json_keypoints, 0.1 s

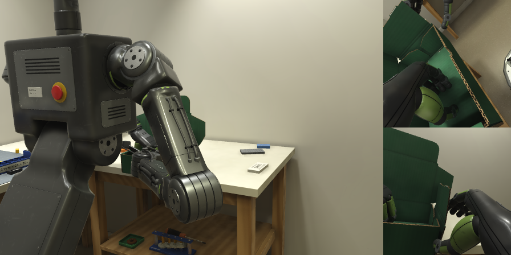R 315 -121 877, 74 25 -62, 67 -35 66, 60, tips 15 9 124, 21 84 125, 4 84 126, -12 86 121, -28 90 109. L 373 41 819, 8 4 -100, 1 100 4, 34, tips 15 -23 124, 21 -71 126, 4 -71 125, -12 -71 122, -27 -74 109. Base. Camera -601 -675 1184, 87 47 -18, 47 -88 -3
{"right": {"points": [226.3, -151.1, 952.0, 288.8, -107.1, 851.3, 342.0, -134.8, 903.7], "thumb": [14.9, 9.3, 124.2], "index": [21.0, 83.6, 125.2], "middle": [4.4, 84.4, 125.5], "ring": [-12.1, 85.6, 121.5], "little": [-27.7, 90.0, 108.8]}, "left": {"points": [362.8, 37.0, 938.8, 373.4, 68.2, 820.3, 372.6, 14.6, 818.3], "thumb": [14.9, -22.7, 124.1], "index": [20.6, -71.3, 125.5], "middle": [4.1, -71.4, 125.1], "ring": [-12.1, -71.5, 121.7], "little": [-27.1, -73.9, 109.4]}, "base": [0.0, 0.0, 0.000]}

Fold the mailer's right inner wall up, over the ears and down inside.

{"right": {"points": [233.4, -144.2, 956.3, 302.5, -106.9, 860.9, 342.2, -127.4, 900.1], "thumb": [16.4, 28.1, 122.7], "index": [21.0, 74.6, 124.8], "middle": [4.4, 79.4, 125.0], "ring": [-12.1, 82.1, 121.9], "little": [-27.7, 83.8, 109.5]}, "left": {"points": [362.3, 36.0, 929.2, 372.4, 73.0, 811.6, 371.6, 13.1, 808.0], "thumb": [14.8, -22.9, 124.1], "index": [21.1, -85.0, 127.1], "middle": [4.1, -71.7, 125.8], "ring": [-12.1, -71.3, 121.3], "little": [-27.1, -74.3, 109.4]}}
